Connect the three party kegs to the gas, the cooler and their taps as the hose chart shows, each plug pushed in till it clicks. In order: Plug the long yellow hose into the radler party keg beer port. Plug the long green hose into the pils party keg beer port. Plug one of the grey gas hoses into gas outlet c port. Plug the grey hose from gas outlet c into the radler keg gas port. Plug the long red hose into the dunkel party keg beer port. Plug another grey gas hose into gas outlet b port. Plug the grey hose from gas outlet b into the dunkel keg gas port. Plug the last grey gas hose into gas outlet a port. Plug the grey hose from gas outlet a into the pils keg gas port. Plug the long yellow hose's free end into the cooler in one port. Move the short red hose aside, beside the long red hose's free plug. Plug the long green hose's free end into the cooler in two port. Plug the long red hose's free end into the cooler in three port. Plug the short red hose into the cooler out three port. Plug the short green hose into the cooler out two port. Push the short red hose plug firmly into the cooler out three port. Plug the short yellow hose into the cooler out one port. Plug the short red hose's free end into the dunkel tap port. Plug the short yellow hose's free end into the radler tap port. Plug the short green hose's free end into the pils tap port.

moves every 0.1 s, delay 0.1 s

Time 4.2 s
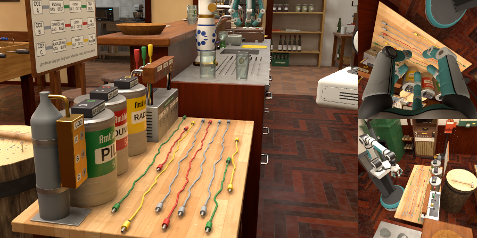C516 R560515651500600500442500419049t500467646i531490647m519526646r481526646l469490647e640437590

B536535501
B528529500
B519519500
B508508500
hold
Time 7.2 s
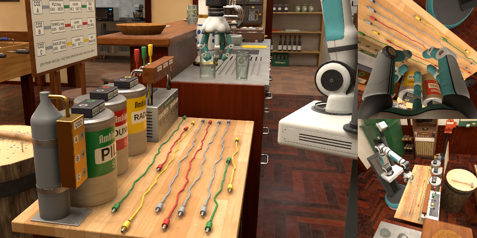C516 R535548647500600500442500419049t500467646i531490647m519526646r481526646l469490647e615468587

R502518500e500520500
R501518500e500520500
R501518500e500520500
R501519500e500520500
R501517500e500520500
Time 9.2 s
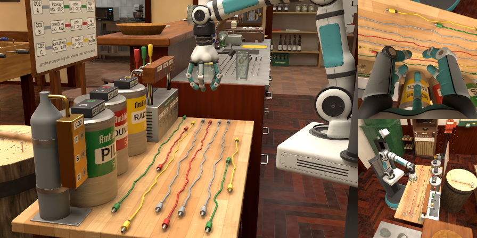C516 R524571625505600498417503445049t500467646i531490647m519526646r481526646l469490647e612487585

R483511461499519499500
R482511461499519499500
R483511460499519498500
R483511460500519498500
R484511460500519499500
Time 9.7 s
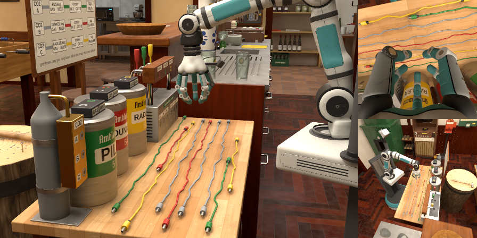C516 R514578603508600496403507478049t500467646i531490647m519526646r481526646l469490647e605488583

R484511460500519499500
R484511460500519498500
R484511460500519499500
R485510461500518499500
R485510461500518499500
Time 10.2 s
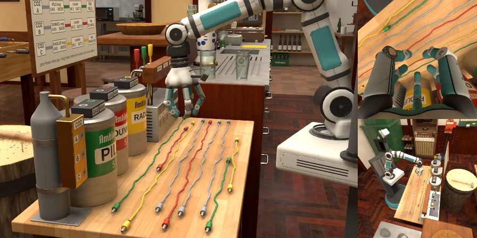C516 R504584581510599494401510514049t500467646i531490647m519526646r481526646l469490647e595491580

R485510460500519499500
R486511460500519499500
R486510461500519499500
R486510461501519499500
R487510461501519499500
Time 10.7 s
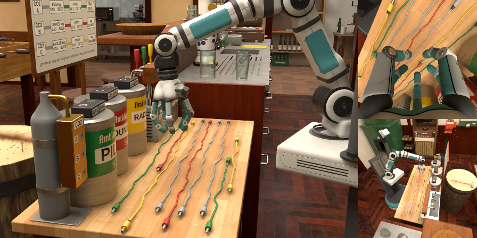C516 R496590560510599492413513547049t500467646i531490647m519526646r481526646l469490647e586495574

R487510461500519500500
R487510462500519500500
R487510463500519500500
R487510463500519500500
R487509463500519500500
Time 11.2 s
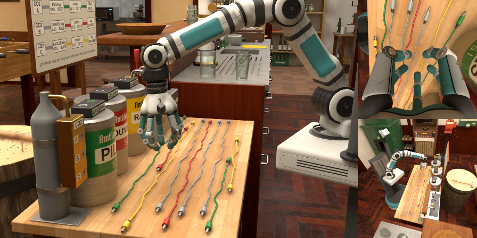C516 R488596538509599491435513575049t500467646i531490647m519526646r481526646l469490647e576502566

R487510463500519500500
R487510464500519500500
R487510464500519500500
R486511465500519500500
R486511465501519501500
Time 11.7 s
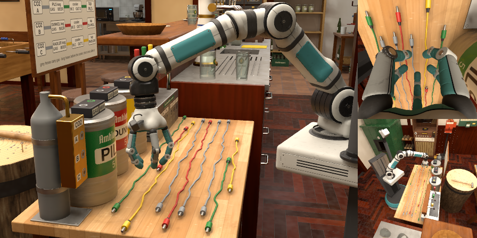C516 R480602518506599489466513593049t500467646i531490647m519526646r481526646l469490647e568510558

R486511466501519501500
R486511466500519501500
R486512467499518501500
R488513470500517502500
R490512474500516502500
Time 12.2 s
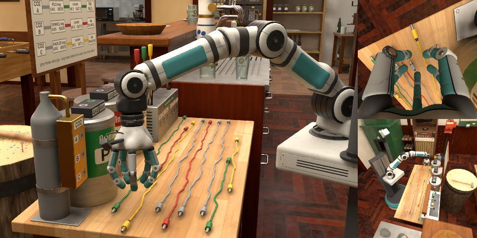C516 R471609499502599489501511599049t500467646i531490647m519526646r481526646l469490647e560523548

R492511479500513502500
R494511484500510501500
R497513490
R500514496
R501511499499500501500
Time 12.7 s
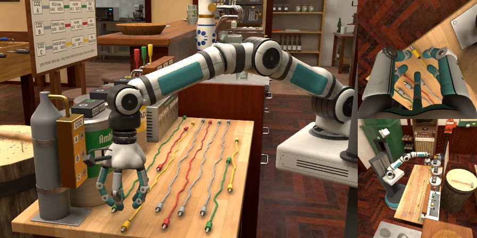C516 R466617489498599490522511597049t500467646i531490647m519526646r481526646l469490647e556533542

R501507500
R501503500
hold
hold
hold
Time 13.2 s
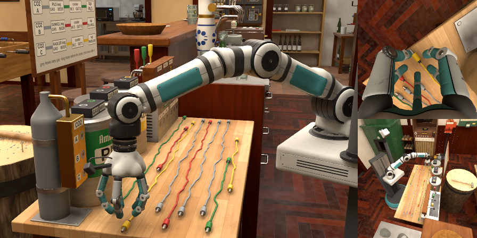C516 R466621488498599489522511597049t500467646i531490647m519526646r481526646l469490647e556534542

hold
R504507501
R506515502
R505517501
R502514501
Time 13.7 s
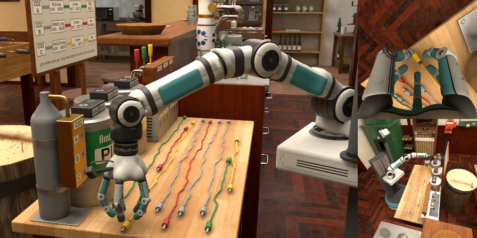C516 R467624489498599489522511597049t500467646i531490647m519526646r481526646l469490647e556534541

R501511501
R501506500
R501503500
Rt500501500i498501500m499499500r501499500l502501500
Rt500505500i495502500m497496500r503496500l505502500
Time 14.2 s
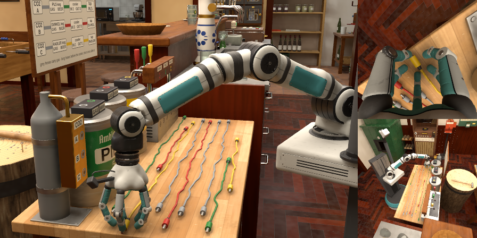C516 R467629489498599489522512597049t500467646i531490647m519526646r481526646l469490647e555536541

R502500501t500508500i492503500m495493500r505493500l508503500
Rt500511500i495502500l505502500
R502501501500500500500t500505500i495502500l505502500
R501502501499500500500t500505500i495501500m497496500r503496500l505501500
R501502502499500500500t500503499i496501499m498497499r502497499l504501499
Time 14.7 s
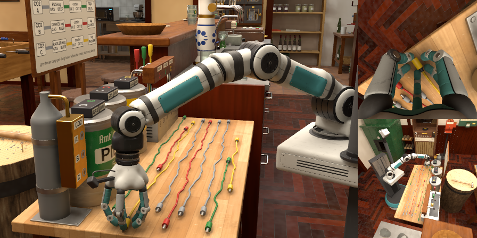C516 R467629488497599488522513597033t500475647i524492647m514520647r486520647l476492647e555535541

R502502502498500501500t500506498i494502497m496495497r504495497l506502497
R502503502t500507497i494502497m496495497r504495497l506502497
Rm497496498r503496498
hold
hold
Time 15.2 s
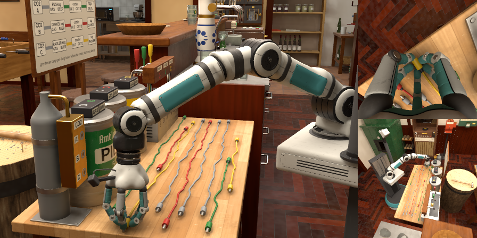C516 R467629488496599484521516596026t500477646i516495644m512516645r489516645l484495644e556534542

R502502503493500501500t500504499i501500500m498498499r501498499l499500500
R503501504486500502500t500503499i502499501m499498499r501499499l498499501
R503500505483500503500i503499501m499499500r501499500l497499501
R502499504483500504500r501500500
R502499504483500504500t500502499m499501500
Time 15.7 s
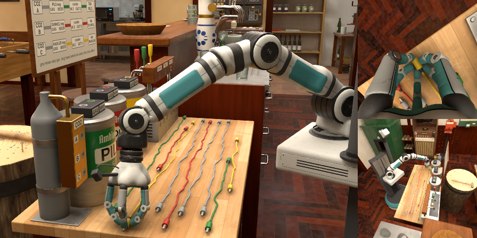C516 R468630489493595468521533592025t500477647i517494644m512516645r489516645l483494644e557528547

R502499504483500504500i501500501l499500501
R502499504482500504500
R501500504482500504500r500501500
R502500504482500504500i501500500l499500500
R501500503484500504500m500501501
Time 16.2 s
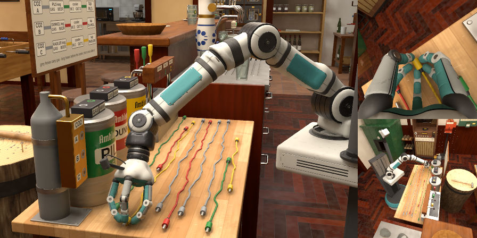C516 R468629490487579440517561577025t500476647i519494646m511516645r488515645l481494646e557523555

R501500502490500502500
Rm501501501
R501501500498500500500r500502501
hold
hold
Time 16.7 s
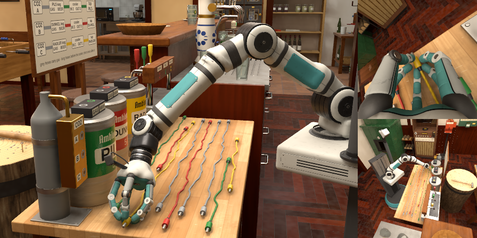C516 R468628491484569429515573567023t500478646i520494646m511515645r488515645l480494646e556523558

hold
Rt500503499i496501498m499499499r502499499l504501498
R501500499t500508497i490503495m495493496r506493496l510503495
Rt500512494i483505491m490488491r510488491l517505491
Rt500511494i485505491m490488491r510488491l515505491
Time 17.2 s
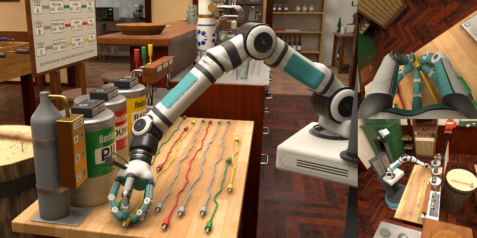C516 R468628491484568429515573567018t500482645i516495644m510513644r489513644l484495644e556524558

Rt500508496i489504493r510489492l512504493
Rt500506497
Rm490490492
hold
R501497500l511505493
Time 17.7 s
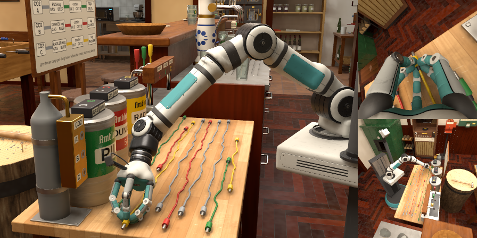C516 R468629491484568429515573566011t500486643i512496642m509510642r491510643l488496642e556524558

R501494500
R502489500m490491492
R502482501
R501476501
R501474500i489505493
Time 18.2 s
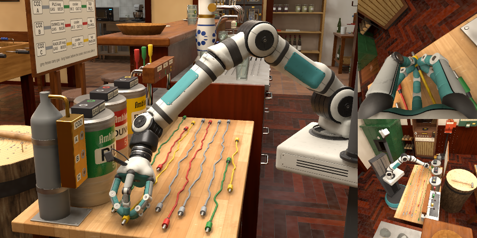C516 R468624491484568429515573566011t500486643i512496642m509510643r491510643l488496642e558521558

R501478500t500505497
R501488500r510490491
R501495500
Rl511506492
hold
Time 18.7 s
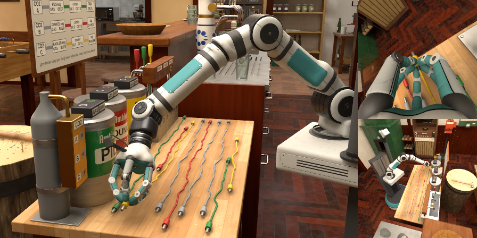C516 R468616491484568429515573566011t500486643i512496642m509510643r491510643l488496642e560518559

R502493502502499501500m489491492r511491491
R505477507506497502500t500507496i488504493m491490492r509490492l512504493
R508460511509496502500
R510450514511494503500
R511447516513494503500
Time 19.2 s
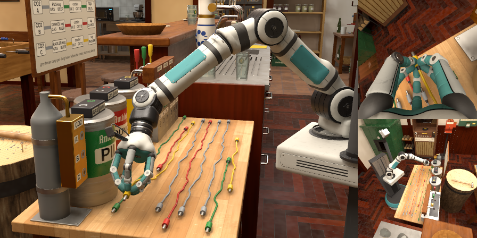C516 R469607493485573433511568572011t500487642i512496642m509510643r491510643l488496642e565512560

R512446517514494503500
R512446519514494504500
R512447522515494504500
R511449525515494503500
R509452529515494504500
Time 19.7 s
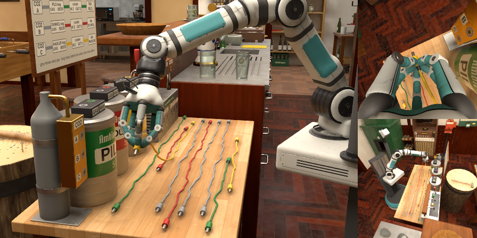C516 R475580504486586452498549587011t500487642i512496642m509510643r491510643l488496643e579500563

R507457535516494504500
R503464543516495503500
R499472549515496503500
R496479552515496503500
R494482553514496503500
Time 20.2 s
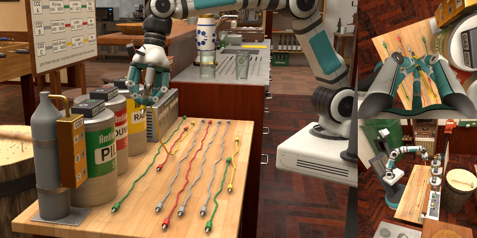C516 R477559525483595475487522597011t500487642i512496642m509510643r491510643l488496643e586496567

R493485553514496503500
R493487554514496503500
R493488555514496502500
R492488554514496502500
R491489554513497502500
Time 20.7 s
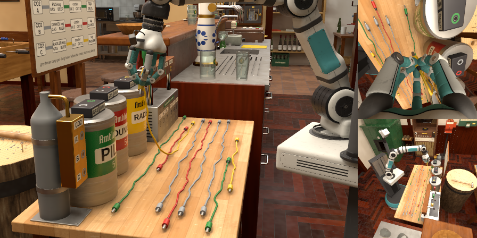C516 R473551554479598498479497598011t500487642i512496642m509510643r491510643l488496643e587495572

R491490554513497502500
R491490554514497502500
R491490553514497501500
R490490553513497501500
R489491554513497500500
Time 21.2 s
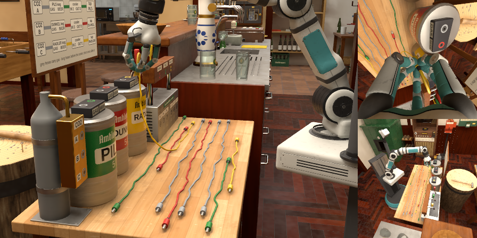C516 R467546584476595520473473593011t500487642i512496642m509510643r491510643l488496643e584496576

R488492553514497500500
R487492553514497500500r510489492
R487493553514497500500
R487495552513498500500m490490492
R488497547512498499500
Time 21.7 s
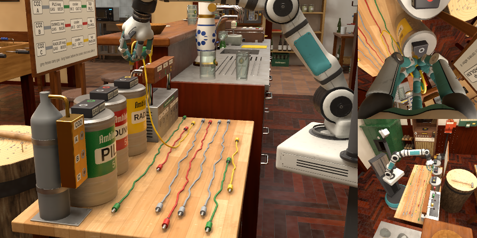C516 R460542614474587541468452582010t500487642i512496642m509510643r491510643l488496643e577500581

R490499541511498499500
R492501533510498500500
R495504524507499500500
R498510512
R501513503
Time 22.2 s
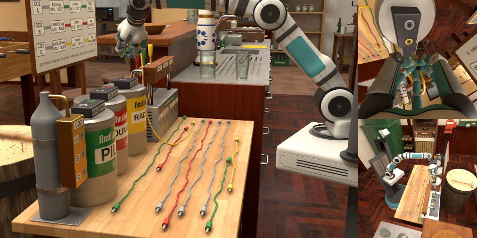C516 R454543635474579555464439571010t500487642i512496642m509509643r491510643l488496643e571505586

R502511500
R502507500501499501500
R502504500
R502501500
Rm490490492
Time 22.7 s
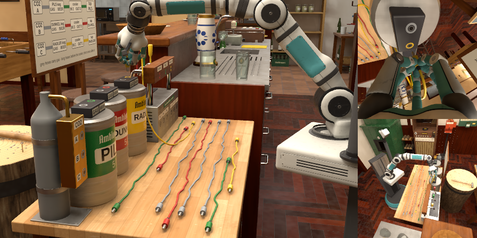C516 R454548636473578556464438570010t500487642i512496642m509509643r491510643l488496643e572505586

hold
hold
R501500500t500507496
R501506500499500499500l513505492
R502511499498499498500
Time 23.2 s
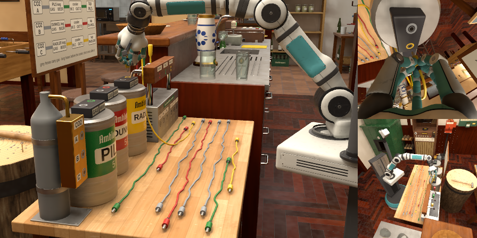C516 R454549636473578556464438570010t500487642i512496642m509509643r491510643l488496643e572505586

R502510500499499498500
R502505500
R501502500
R501502500
R501503500
